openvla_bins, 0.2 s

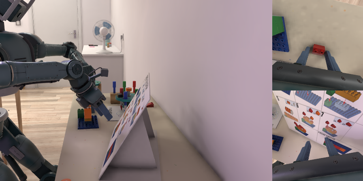R -111 84 970, 45 72 53, 58 21 -79, 44. L -234 102 1483, 11 96 25, -11 -24 96, 48. Base. Camera 473, 2 -97 -24

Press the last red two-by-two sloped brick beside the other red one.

128 128 128 128 128 128 103 128 128 128 128 130 129 18 128 128 128
